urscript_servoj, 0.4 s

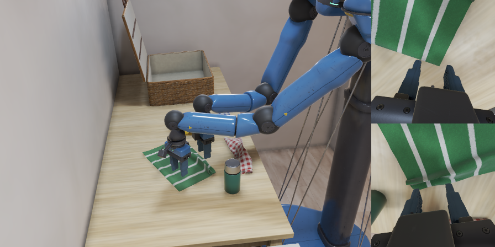R joints -25 22 84 0 -106 6, 521 -14 84, 0 0 -100, 31 -95 0, 44. L joints -14 37 57 0 -95 -128, 632 82 81, -1 0 -100, -62 78 0, 42. Torso joints 716. Base. Camera 656 1140 926, -5 -85 -52, -99 9 -6
servoj([-0.4311, 0.3786, 1.4674, -0.0037, -1.8427, 0.1107]) # right
rq_move(135) # right
servoj([-0.2378, 0.6527, 1.0018, 0.0018, -1.6606, -2.2311]) # left
rq_move(140) # left
set_torso([0.716])
set_base([0.000, 0.000, 0.0000])

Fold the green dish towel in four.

servoj([-0.4901, 0.3829, 1.4122, -0.0016, -1.7959, 0.0155]) # right
servoj([-0.2280, 0.6999, 0.8643, 0.0005, -1.5612, -2.4280]) # left
set_base([0.000, 0.000, -0.0001])
